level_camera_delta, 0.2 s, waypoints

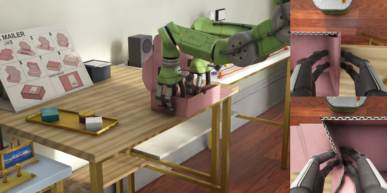R 192 518 1686, -4 100 1, -60 -1 -80, 0, tips 17 -3 145, 18 9 146, -18 10 147, -18 -3 145. L 74 504 1516, -2 99 10, -63 7 -77, 30, tips 18 11 147, 18 -35 147, -18 -32 147, -18 11 147. Base. Camera 1316, -1 29 96, 100 3 0

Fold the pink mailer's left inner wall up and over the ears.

R504508502500500499500t502528481i500458469m500454466r500538470 L499501500505500496474t500478487i500538485m500538484r500467479 B500500500
